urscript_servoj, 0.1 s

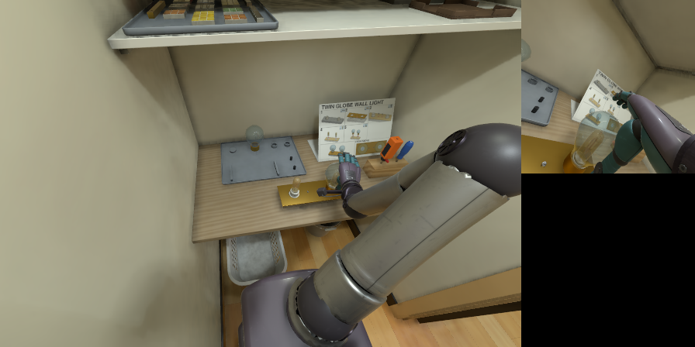R joints 63 36 24 129 -22 -54 -7, 494 -255 1012, 58 -21 -79, 74 -26 62, 96, tips 15 -29 113, 21 122 114, 4 121 116, -13 119 114, -28 117 93. Torso joints 730. Base. Camera 19 140 1613, 65 -10 -75, -15 -99 0
servoj([1.1005, 0.6231, 0.4235, 2.2587, -0.3880, -0.9431, -0.1232])
rq_move(0)
set_thumb([0.015, -0.029, 0.113])
set_index([0.021, 0.122, 0.114])
set_middle([0.004, 0.121, 0.116])
set_ring([-0.013, 0.119, 0.114])
set_little([-0.028, 0.117, 0.093])
set_torso([0.730])
set_base([0.000, 0.000, 0.0000])

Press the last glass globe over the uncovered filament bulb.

servoj([1.1444, 0.4978, 0.4521, 2.2925, -0.4593, -0.8333, -0.0301])
set_thumb([0.014, -0.028, 0.114])
set_index([0.021, 0.121, 0.115])
set_ring([-0.012, 0.122, 0.112])
set_little([-0.028, 0.118, 0.092])
set_base([0.000, 0.000, -0.0002])
